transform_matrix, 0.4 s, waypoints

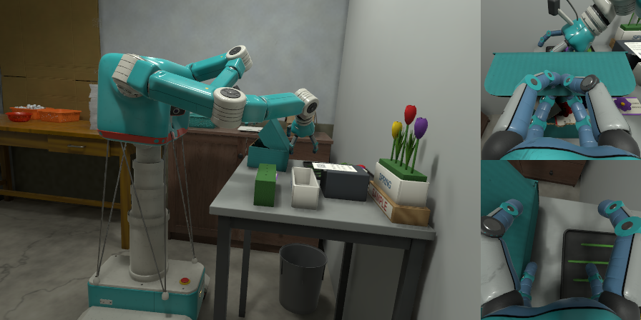R 611 -29 872, 11 67 -73, 76 -53 -37, 110, tips 0 -62 123, 61 0 123, 0 61 123, -59 0 124. L 436 -30 954, 98 -11 -18, 4 -73 68, 4, tips 0 7 123, 9 0 123, 0 -11 125, -11 0 124. Base. Camera 444 -1220 1043, -5 98 -21, 100 7 6
right matrix: 0.636 0.765 0.107 0.611 0.520 -0.526 0.673 -0.029 0.571 -0.372 -0.732 0.872; gripper: 0.110; thumb: 0.000 -0.062 0.123; index: 0.061 0.000 0.123; middle: 0.000 0.061 0.123; ring: -0.059 0.000 0.124
left matrix: 0.208 0.044 0.977 0.436 0.677 -0.727 -0.111 -0.030 0.706 0.685 -0.181 0.954; gripper: 0.004; thumb: 0.000 0.007 0.123; index: 0.009 0.000 0.123; middle: 0.000 -0.011 0.125; ring: -0.011 0.000 0.124
base: 0.000 0.000 0.000

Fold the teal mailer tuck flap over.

right matrix: 0.635 0.765 0.106 0.610 0.520 -0.525 0.673 -0.027 0.571 -0.373 -0.732 0.873; index: 0.062 0.000 0.123; middle: 0.000 0.062 0.123; ring: -0.066 0.000 0.122
left matrix: 0.222 0.062 0.973 0.440 0.677 -0.728 -0.108 -0.029 0.702 0.683 -0.204 0.946; gripper: 0.000; thumb: 0.000 0.002 0.119; index: -0.002 0.000 0.117; middle: 0.000 0.002 0.117; ring: 0.000 0.000 0.117
